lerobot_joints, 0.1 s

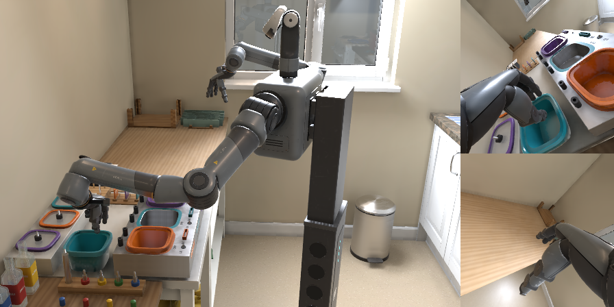R joints -10 85 23 108 -115 77 -138, 499 -446 1200, 1 0 -100, 88 -48 1, 96, tips 17 -13 122, 29 106 123, 6 107 125, -18 107 121. L joints 13 56 3 78 97 -88 -76, 508 454 1006, 3 -12 -99, -33 94 -12, 32, tips 17 -23 123, 26 -71 124, 6 -71 124, -13 -40 66. Torso joints 803. Base. Camera -369 1534 1767, 35 -86 -36, -93 -38 1
{"right_j1.pos": -9.6, "right_j2.pos": 85.0, "right_j3.pos": 23.3, "right_j4.pos": 107.6, "right_j5.pos": -115.0, "right_j6.pos": 76.5, "right_j7.pos": -138.0, "right_grip.pos": 100, "right_thumb_x.pos": 16.9, "right_thumb_y.pos": -12.7, "right_thumb_z.pos": 121.9, "right_index_x.pos": 29.1, "right_index_y.pos": 106.0, "right_index_z.pos": 123.5, "right_middle_x.pos": 5.6, "right_middle_y.pos": 107.0, "right_middle_z.pos": 124.6, "right_ring_x.pos": -18.0, "right_ring_y.pos": 106.8, "right_ring_z.pos": 121.1, "left_j1.pos": 12.6, "left_j2.pos": 56.4, "left_j3.pos": 3.2, "left_j4.pos": 77.8, "left_j5.pos": 97.2, "left_j6.pos": -88.5, "left_j7.pos": -76.1, "left_grip.pos": 33, "left_thumb_x.pos": 16.5, "left_thumb_y.pos": -22.6, "left_thumb_z.pos": 123.3, "left_index_x.pos": 25.7, "left_index_y.pos": -70.6, "left_index_z.pos": 124.2, "left_middle_x.pos": 5.6, "left_middle_y.pos": -71.1, "left_middle_z.pos": 124.1, "left_ring_x.pos": -13.1, "left_ring_y.pos": -40.2, "left_ring_z.pos": 66.4, "t1.pos": 803.4, "forward.pos": 0.0, "left.pos": 0.0, "turn_left.pos": 0.0}

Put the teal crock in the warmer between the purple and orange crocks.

{"right_j1.pos": -9.7, "right_j2.pos": 84.9, "right_j3.pos": 23.5, "right_j4.pos": 107.6, "right_j5.pos": -115.0, "right_j6.pos": 76.6, "right_j7.pos": -138.1, "right_grip.pos": 100, "right_thumb_x.pos": 16.8, "right_thumb_y.pos": -12.7, "right_thumb_z.pos": 121.9, "right_index_x.pos": 29.1, "right_index_y.pos": 105.9, "right_index_z.pos": 123.5, "right_middle_x.pos": 5.6, "right_middle_y.pos": 107.0, "right_middle_z.pos": 124.6, "right_ring_x.pos": -18.0, "right_ring_y.pos": 106.8, "right_ring_z.pos": 121.1, "left_j1.pos": 23.2, "left_j2.pos": 53.7, "left_j3.pos": -2.1, "left_j4.pos": 63.3, "left_j5.pos": 93.8, "left_j6.pos": -89.0, "left_j7.pos": -82.5, "left_grip.pos": 33, "left_thumb_x.pos": 17.1, "left_thumb_y.pos": -22.2, "left_thumb_z.pos": 123.1, "left_index_x.pos": 25.6, "left_index_y.pos": -70.8, "left_index_z.pos": 124.3, "left_middle_x.pos": 5.6, "left_middle_y.pos": -71.2, "left_middle_z.pos": 124.1, "left_ring_x.pos": -13.2, "left_ring_y.pos": -40.2, "left_ring_z.pos": 66.6, "t1.pos": 803.4, "forward.pos": 0.0, "left.pos": 0.0, "turn_left.pos": 0.0}
